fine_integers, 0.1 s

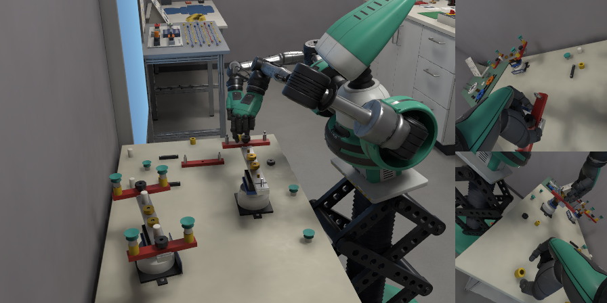R 306 -428 61, 0 0 -100, 17 98 0, 25, tips 16 19 124, 15 74 126, 7 44 74, -10 40 66, -21 40 59. L 394 -122 167, 0 0 -100, -76 -65 0, 25, tips 15 -19 124, 15 -74 125, 6 -44 74, -10 -40 66, -21 -39 59. Base. Camera 787 1196 786, -23 -87 -44, -96 27 -3
30551,-42773,6102,2745,31279,63,2521,1552,1876,12419,1535,7433,12571,659,4361,7377,-1005,4000,6576,-2118,3955,5935,39428,-12152,16683,28449,-13202,-7,2482,1466,-1905,12436,1523,-7418,12532,649,-4356,7391,-963,-4012,6610,-2124,-3871,5937,0,0,0

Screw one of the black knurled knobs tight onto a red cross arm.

30563,-42754,6107,2743,31282,55,2531,1617,1880,12417,1530,7423,12572,659,4364,7389,-1009,4000,6585,-2085,3958,5940,38603,-11118,16749,28445,-13226,14,2452,1470,-1869,12437,1493,-7407,12501,645,-4357,7402,-969,-4007,6553,-2072,-3886,5897,20,22,-1
